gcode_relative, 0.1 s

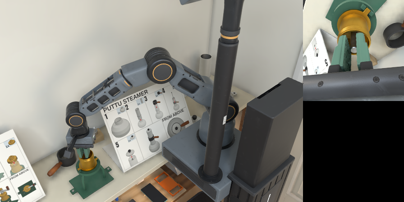R 311 476 180, 0 0 -100, 67 74 0, 13. Base. Camera -506 782 1040, 63 -50 -60, -63 -77 -2

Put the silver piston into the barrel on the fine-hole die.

G91 G1 X-0.1 Y0.1 Z-0.6 A0.0 B0.0 C0.0 S28.0
